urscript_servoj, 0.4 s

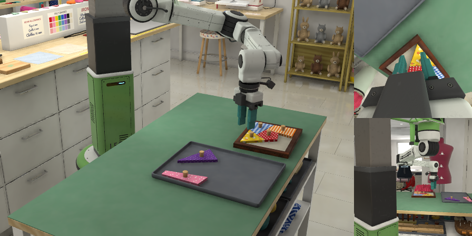R joints -82 78 100 97 -77 -82 64, 718 236 92, 0 0 -100, -99 -17 0, 36. Torso joints 496. Base. Camera 1916 -603 711, -83 40 -38, 43 90 1
servoj([-1.4396, 1.3585, 1.7429, 1.6873, -1.3361, -1.4282, 1.1172])
rq_move(157)
set_torso([0.496])
set_base([0.000, 0.000, 0.0000])

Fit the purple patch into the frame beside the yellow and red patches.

servoj([-1.2716, 1.3308, 1.7448, 1.7993, -1.2994, -1.4636, 0.8898])
set_base([0.000, 0.000, 0.0004])
